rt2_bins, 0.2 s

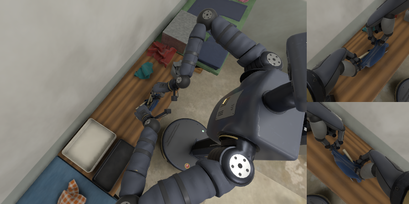R 430 13 92, -1 18 -98, 97 24 3, 0, tips 16 44 122, 23 56 125, 6 55 124, -10 43 56, -22 42 51. L 429 132 92, -4 -17 -98, -92 40 -3, 0, tips 17 -45 122, 24 -57 126, 5 -53 124, -10 -43 56, -22 -42 51. Base. Camera 311 347 876, 14 -35 -92, -85 -52 7

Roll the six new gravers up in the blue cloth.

0 122 129 128 129 127 128 255 128 128 128 128 128 128 128 128 128 128 128 128 128 128 128 122 128 129 127 127 130 255 128 128 128 128 128 128 128 128 128 128 128 128 128 128 128 128 128 128
